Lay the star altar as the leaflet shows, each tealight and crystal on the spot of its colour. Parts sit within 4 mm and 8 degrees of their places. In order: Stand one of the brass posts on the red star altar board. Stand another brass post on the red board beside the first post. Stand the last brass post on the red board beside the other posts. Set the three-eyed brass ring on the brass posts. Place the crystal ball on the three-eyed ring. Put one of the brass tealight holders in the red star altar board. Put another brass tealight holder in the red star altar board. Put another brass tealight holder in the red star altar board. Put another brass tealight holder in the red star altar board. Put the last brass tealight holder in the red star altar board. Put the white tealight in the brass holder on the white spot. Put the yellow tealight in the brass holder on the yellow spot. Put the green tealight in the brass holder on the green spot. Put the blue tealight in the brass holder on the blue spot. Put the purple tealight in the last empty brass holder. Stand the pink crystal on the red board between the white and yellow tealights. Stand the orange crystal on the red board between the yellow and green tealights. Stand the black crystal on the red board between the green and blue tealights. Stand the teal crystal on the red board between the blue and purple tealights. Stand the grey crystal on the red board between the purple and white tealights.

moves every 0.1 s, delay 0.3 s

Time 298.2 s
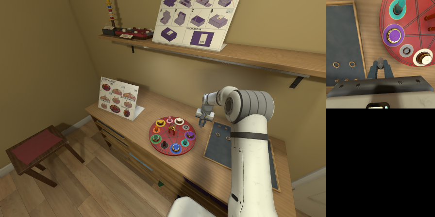C540 R571662393501600500411501545016e561552315

R474512511
R485513506
R493511503
R499507501
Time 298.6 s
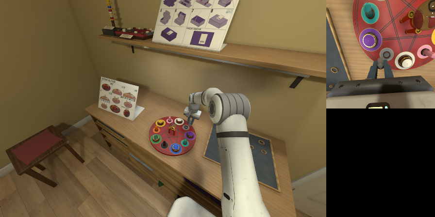C540 R553666400501600500413501548016e552558320

R500503500
hold
hold
hold
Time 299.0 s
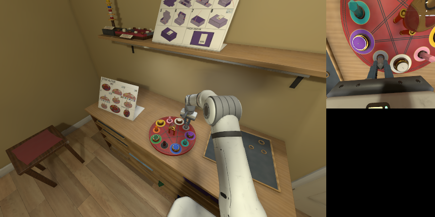C540 R549671402501600500413500549016e550562322

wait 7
R500502499
R500504499
R500505500
R500505500
R500506500
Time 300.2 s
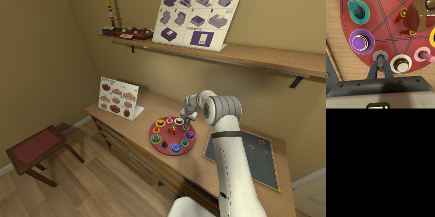C540 R549671401501600500413500549016e550562322

R500506500
R500506500
hold
hold
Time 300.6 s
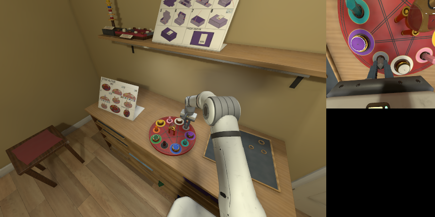C540 R549673401501600500413500549016e550563323

R500500500
hold
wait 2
R500500500500500500533
hold
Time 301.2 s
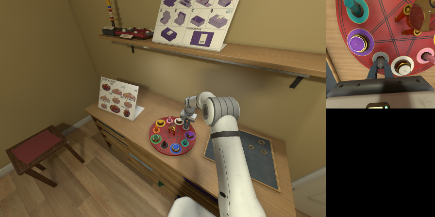C540 R549674401501600500413500549016e550564323

hold
hold
hold
hold
hold
